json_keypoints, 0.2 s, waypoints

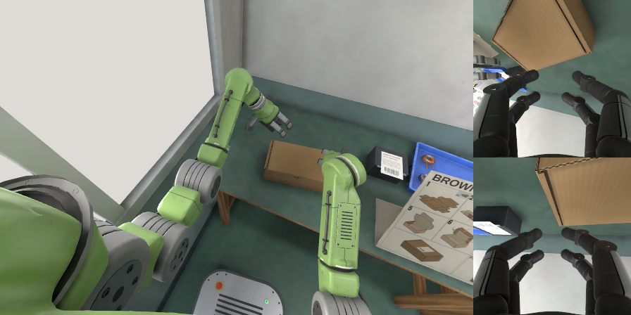R 586 -214 931, 71 -22 -67, 24 97 -7, 26, tips 18 -21 146, 18 21 147, -18 21 147, -18 -21 147. L 655 -1 965, 20 -60 -78, 65 67 -35, 46, tips 18 35 147, 18 -27 147, -18 -26 147, -18 23 147. Base. Camera 104 19 1494, 57 16 -81, 26 -96 0
{"right": {"points": [500.3, -187.5, 1011.1, 580.1, -236.8, 932.8, 591.1, -192.1, 929.5], "thumb": [18.3, -21.0, 146.3], "index": [18.4, 21.1, 146.7], "middle": [-18.4, 21.0, 146.7], "ring": [-18.4, -20.8, 146.6]}, "left": {"points": [631.6, 70.0, 1058.1, 676.8, 20.7, 953.1, 633.6, -23.7, 976.1], "thumb": [18.3, 35.3, 147.0], "index": [18.4, -26.8, 147.2], "middle": [-18.4, -25.8, 147.2], "ring": [-18.4, 23.1, 146.9]}, "base": [0.0, 0.0, 0.000]}

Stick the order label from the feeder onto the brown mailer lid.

{"right": {"points": [506.9, -204.6, 1007.2, 584.6, -255.7, 927.8, 604.1, -213.7, 933.5], "thumb": [18.3, -21.2, 146.3], "index": [18.4, 21.5, 146.8], "middle": [-18.4, 21.3, 146.8], "ring": [-18.4, -21.1, 146.7]}, "left": {"points": [635.6, 62.1, 1058.1, 669.4, 6.8, 954.7, 633.9, -17.7, 965.8], "thumb": [18.3, 23.3, 147.0], "index": [18.4, -14.8, 147.2], "middle": [-18.4, -17.8, 147.2], "ring": [-18.4, 17.1, 146.9]}}
